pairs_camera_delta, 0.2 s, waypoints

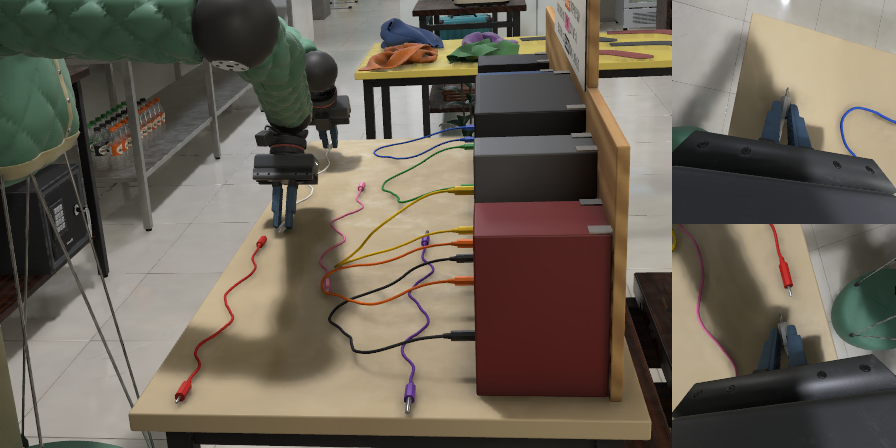R -95 -4 1742, -4 98 -18, -98 0 22, 11. L -14 -188 2213, 13 65 74, 99 -2 -16, 11. Base. Camera 567, -7 -94 -32

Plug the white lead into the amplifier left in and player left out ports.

R: position x=+0 y=-17 z=-5 rotation rx=-0.1 ry=-1.0 rz=-0.2 grip=-11 | L: position x=-1 y=-11 z=-5 rotation rx=+0.0 ry=+0.9 rz=+0.4 grip=-11 | base forward=+0 left=+0 turn_left=+0.0
